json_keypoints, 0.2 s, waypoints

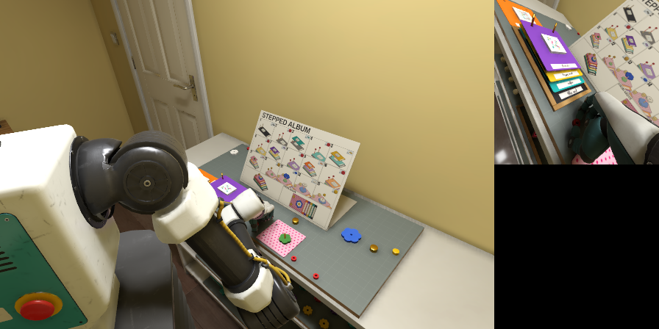R 360 -402 811, 0 0 -100, 87 -50 0, 4, tips 18 33 106, 19 61 107, 7 44 67, -10 40 60, -21 40 54. Base. Camera -358 -252 1558, 82 -15 -56, -24 -97 -8
{"arm": {"points": [359.6, -401.8, 930.5, 349.5, -396.0, 810.5, 370.2, -407.9, 810.6], "thumb": [17.6, 33.4, 105.9], "index": [18.6, 60.6, 107.4], "middle": [6.6, 43.9, 66.8], "ring": [-9.7, 40.2, 59.8], "little": [-21.5, 40.3, 54.0]}, "base": [0.0, 0.0, 0.000]}

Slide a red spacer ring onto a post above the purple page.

{"arm": {"points": [359.2, -401.6, 929.2, 350.3, -396.6, 809.2, 368.0, -406.8, 809.2], "thumb": [18.1, 35.2, 105.3], "index": [19.1, 57.4, 106.5], "middle": [6.6, 43.9, 66.7], "ring": [-9.7, 41.0, 59.0], "little": [-21.3, 40.7, 52.5]}, "base": [0.1, 0.0, 0.000]}
